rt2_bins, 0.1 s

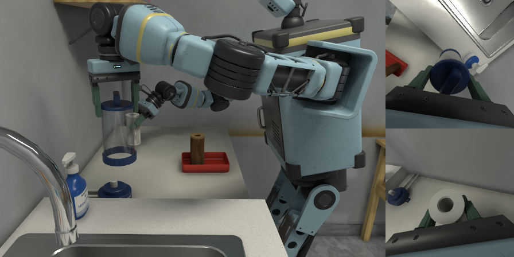R 612 -139 985, 69 41 -60, 50 -86 -1, 53. L 545 310 1174, 0 -1 -100, 87 50 0, 80. Base. Camera 366 1025 1369, -1 -95 -32, -100 1 1

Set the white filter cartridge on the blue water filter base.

0 128 147 130 128 128 134 155 128 128 128 128 128 128 91 128 128 128
